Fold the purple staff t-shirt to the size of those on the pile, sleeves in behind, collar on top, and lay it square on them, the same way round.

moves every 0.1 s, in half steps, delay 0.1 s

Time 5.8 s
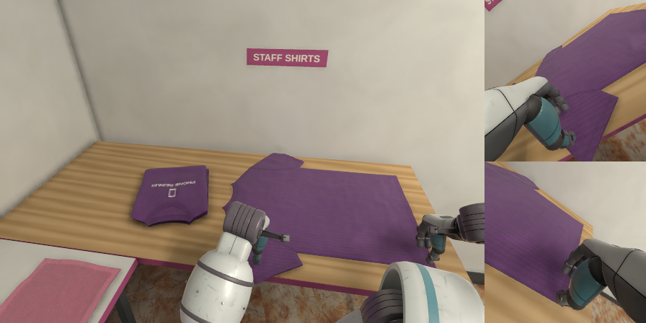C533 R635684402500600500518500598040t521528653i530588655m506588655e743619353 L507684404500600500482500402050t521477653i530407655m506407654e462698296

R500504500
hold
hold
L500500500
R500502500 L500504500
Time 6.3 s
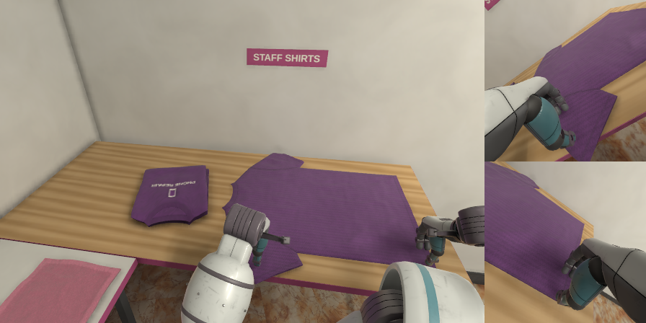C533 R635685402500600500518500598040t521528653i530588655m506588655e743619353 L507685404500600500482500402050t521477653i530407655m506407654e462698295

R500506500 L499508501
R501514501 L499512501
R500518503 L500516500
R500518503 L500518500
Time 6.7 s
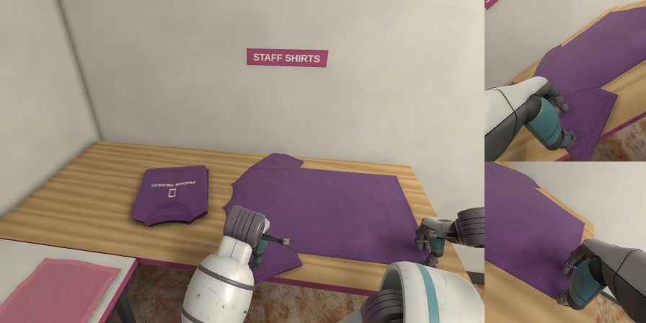C533 R635687402500600500518500598040t521528653i530588655m506588655e743621353 L507687404500600500482500402050t521477653i530407655m506407654e463699294

R499516501 L500518500
R500514500 L500514500
R500512500 L501510501
hold
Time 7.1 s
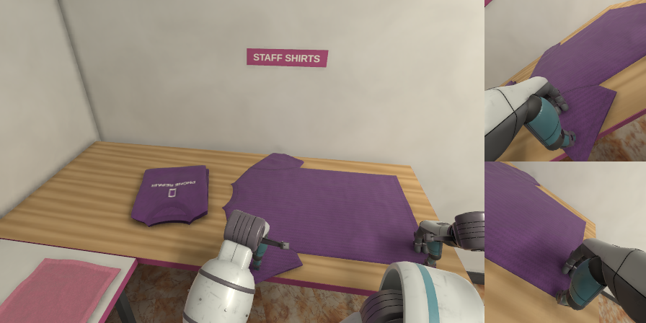C533 R635690402500600500518500598039t521528653i530588655m506588654e743622353 L507690404500600500482500402050t521477653i530407655m506407654e464700292

hold
L500502500
hold
Li500499499
Rt500502500i500498500m500499500 Lt500498500i500503499m500501500
R501504501501500499500t500505500i500495500m500495500 L500504503503500500500t500495500i500505500m500505500
R503504503504500499500t500505500 L501504504507500499500t500495500i500504500
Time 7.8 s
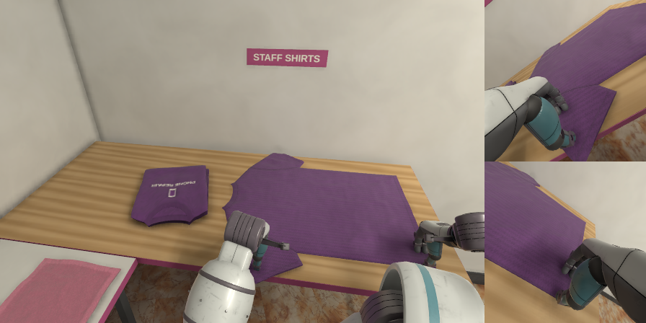C533 R635690402500600501518499598038t521529653i530587655m506587654e743623353 L507690404500600500482500402048t521476653i530408654m506407654e465700292

R501504504t500505500i500495500m500495500 L500504506t500495500i500504500m500505500
R500504506t500504500i500495500m500495500 L500504506t500496500i500504500m500505500
R500506508t500504500i500495500m500495500 L500506508t500496500i500504500m500505500
R501504507t500504500i500495500m500495500 L501506510t500495500i500504500m500505500
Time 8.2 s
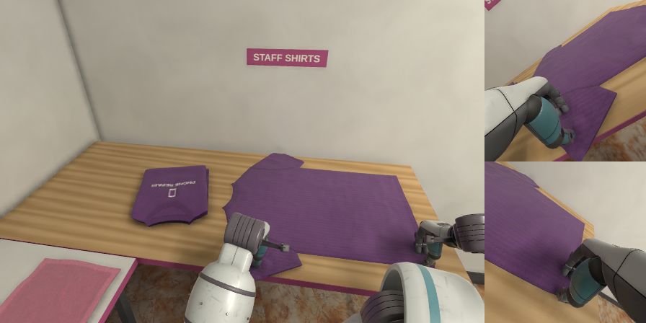C533 R635690403501600503518497598026t521534653i530581655m506581654e743623353 L507690405500600503482503402038t521472653i530414654m506414654e465701291

R501504507t500505500i500495500m500495500 Li500504500m500505500
R501504507t500505500i500494500m500495500 L501506507t501495500i500504500m500505500
R501504507t500505500i500494500m500495500 L500506508t501495500i500504500m500505500
R503506509t500505500i500494500m500495500 L501506510t501494500i500504500m500505500
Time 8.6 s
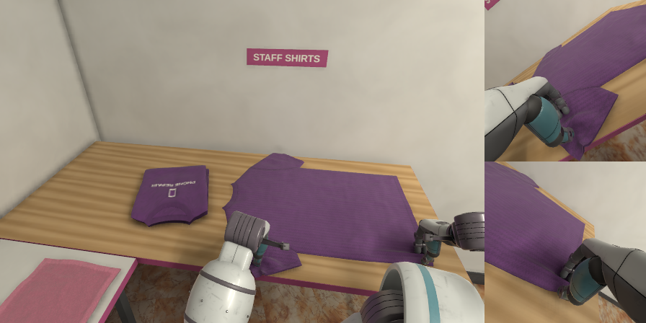C533 R635690404501600503518497598015t521539653i530574655m506575655e743623353 L508690406500600503482503402028t521468653i530419654m506421654e465700293

R503506509t500505500i500494500m500495500 L500506508t500494500i500504500m500505500
R501504507t500505500i500493500m500495500 L501506507t500494500i500504500m500505500
R501506507t500506500i500493500m500495500 L501506507t500494500i500504500m500505500
R501506507t500506500i500492499m500495500 L501506507t500494500i500504500m500505500
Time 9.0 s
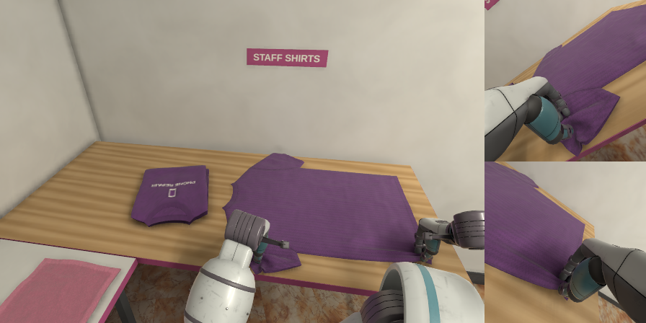C533 R636690406501600503518497598003t521544654i530567656m506569655e743623353 L508690408500600503482503402016t521462654i530424654m506427654e464700294

Rt500507500m500495500 L500506508t501494500i500505500m500505500
Rt500502499m500494500 L500506508t501494500i500505500m500505500
Rt501511497i500492498m500497499 L501506507t500494500i500505500m500505500
Rt502524492i499484494m500493496 L501506507t500494500i500505500m500505500
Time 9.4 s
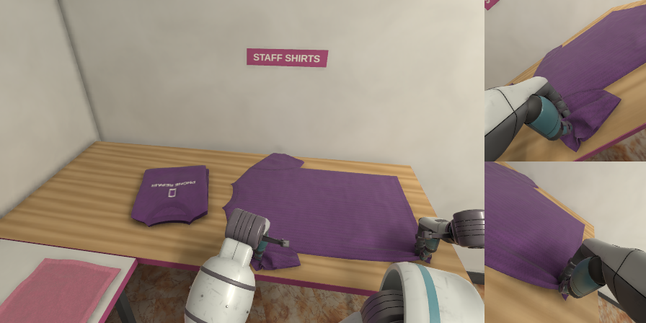C533 R636690406501600503518497598000t521545654i530564655m506563655e743623353 L508690409500600503482503402004t521455654i529429655m506433655e464700295

Rt504536485i498477489m501491494 Lt500494500i500505500m500505500
Rt505539483i498475488m501490494 Lt500493500i500506500m500505500
L501506501t500498499i500506499
Lt501490497i500506498m500504498
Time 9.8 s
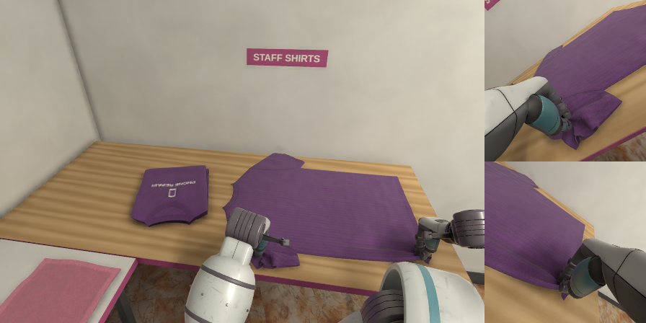C533 R636690406501600503518497598000t521548654i530563655m506562654e743623353 L508690410500600503482503402000t521452655i530433656m506437656e464700296

Lt502476491i499514494m501509495
Lt504464485i499521490m501512493
Lt505460483i499524489m501514493
hold
hold
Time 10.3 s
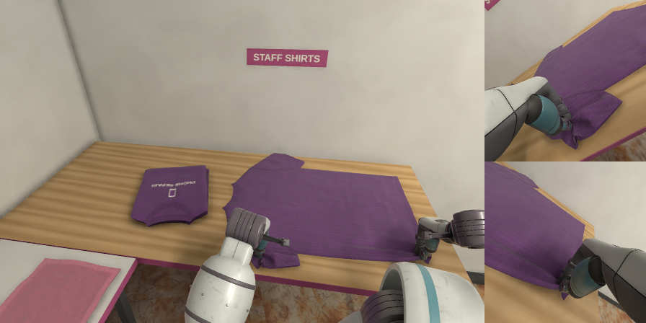C533 R636690406501600503518497598000t520548654i530563655m506562654e743623353 L508690410500600503482503402000t521451654i530435655m505438655e464700295

hold
R501502501 L500500503
R501500501 L500494503
R501494501499500501500 L500482506497500500500
R501486501496500501500 L501468507494500500500
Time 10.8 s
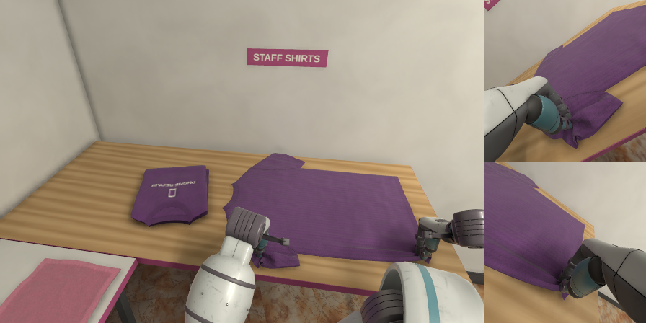C533 R636690406501600502518497598000t520548654i530563655m506562654e743622353 L508690410501600503482503402000t521451654i530434655m505438656e463699297

R503480506493500501500 L501454513493500501500
R503476509490500501500 L502448517491500503500
R502474511490500501500 L503444524489500502500
R502472514490500501500 L505442531489500502500
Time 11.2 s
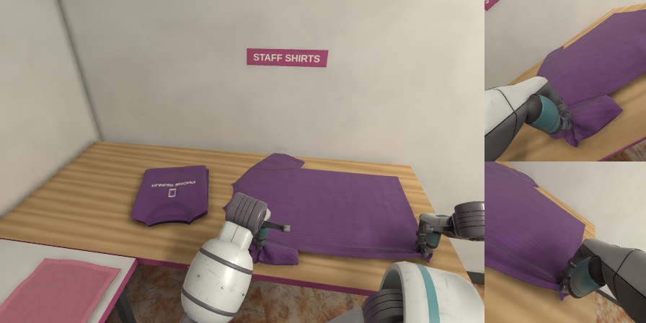C533 R636685407500600497518503598000t520548654i530563655m506562654e743619353 L508680413499600498482498402000t521451654i530434655m505438656e456690310

R504474519489500502500 L507444540489500502500
R503476521489502502500 L507448546490500501500
R503478524489502502500 L508452553490500501500
R505480526489500502500e493482504 L509458557490500501500
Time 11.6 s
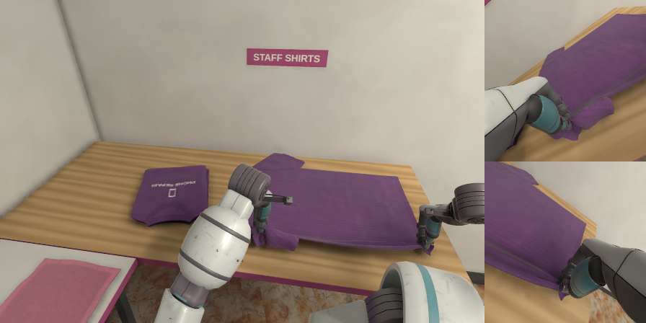C533 R637680411498599489518511598000t520548654i530563655m506562654e743616353 L510669420498599490482490402000t521451654i530434655m505438656e449675326

R506482530489500502500 L512464563489500502500
R506486530490500501500 L512470566489500502500
R505490528491500503500 L510478564490500501500
R503494527491500503500 L509486560492498500500
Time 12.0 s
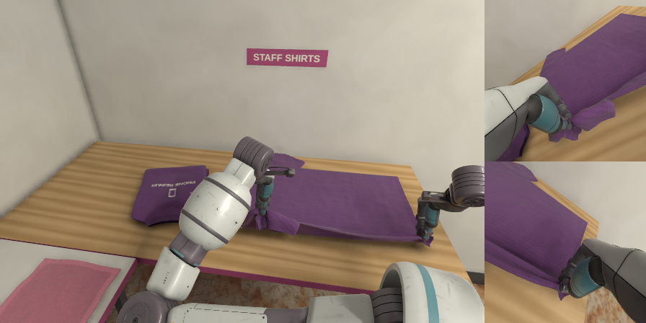C533 R638677416497598482518518597000t520548654i530564655m506562654e741614354 L512661433496598481482481404000t521450654i530434655m505438656e446656340

R505496523493500501500 L509492551494500500500
R504498519494500500500 L506496541496500501500
R502500511 L505500528
R501500507499500501500 L502500517
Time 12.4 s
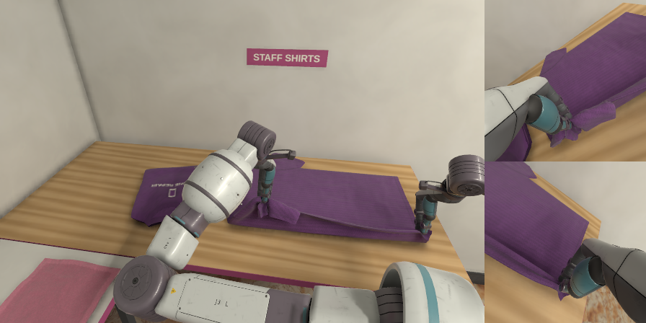C533 R639676420496597477518523596000t520548654i530564655m506562654e740614356 L514660442495597476482476405000t521450654i530434655m505438656e446644347

R500500503 L501500507500500500500
hold
hold
hold
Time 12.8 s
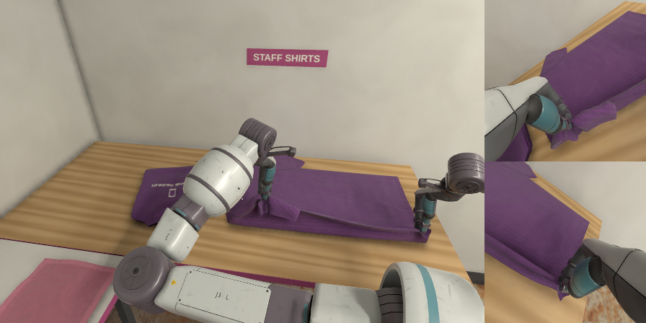C533 R639676421495597477517524596000t520548654i530564655m506562654e740614356 L514660444495597476483476405000t521450654i530434655m505438656e446642348

R500500500499500499500
hold
hold
hold
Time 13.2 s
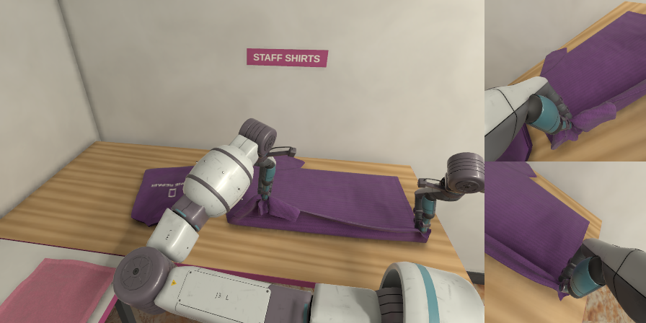C533 R639676421496597476518524595000t520548654i530564655m506562654e740614356 L514660444495597476483476405000t521450654i530434655m505438656e446643348

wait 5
R501500501 L501500504
R501500504499500501500 L501500510
R503502509496500501500 L505500520497500500500
R502502514 L506502530494500500500
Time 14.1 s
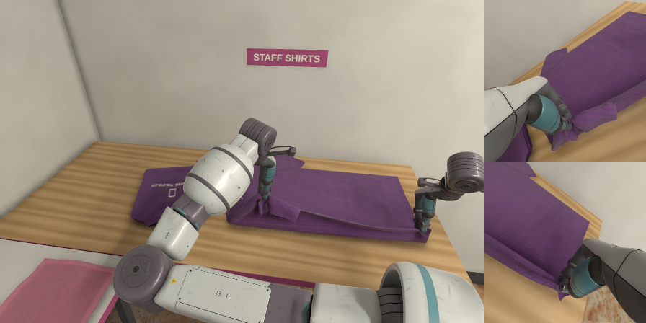C533 R639676422496597475517525595000t520548654i530564655m506562654e740615356 L514660445496597475483475405000t521450654i530434655m505438656e446640349

R502504520494500500500 L508506541493500501500
R503504521493500501500 L507512548493500501500
R505506526491500503500 L509516557493500501500
R505510526491500503500 L511522558493500501500
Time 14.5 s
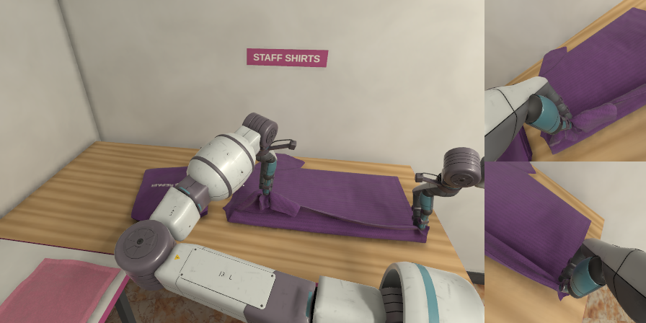C533 R640677426495595470517530594000t520548654i530564655m506562654e738616358 L516662455495595470483469406000t521450654i530434655m505438656e448625356

R505512526491500503500 L511528558491500503500
R505514526491500503500 L509534557490500501500
R503516524493500501500 L508538553492500500500e535440552
R503518521492500500500 L508544547493500501500
